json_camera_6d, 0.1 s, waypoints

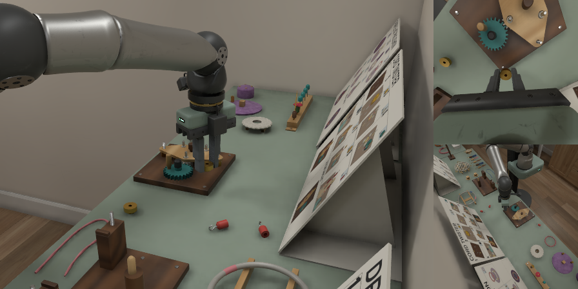R -20 38 913, -1 91 42, 79 -25 55, 24. Camera 1260, 0 -91 -42
{"arm": {"position": [-0.020, 0.038, 0.913], "rotation": [-0.609, -0.336, 0.719, 0.794, -0.250, 0.555], "gripper": 0.024}}

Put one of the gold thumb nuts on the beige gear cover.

{"arm": {"position": [-0.010, 0.012, 0.947], "rotation": [-0.798, -0.256, 0.545, 0.602, -0.330, 0.727], "gripper": 0.015}}
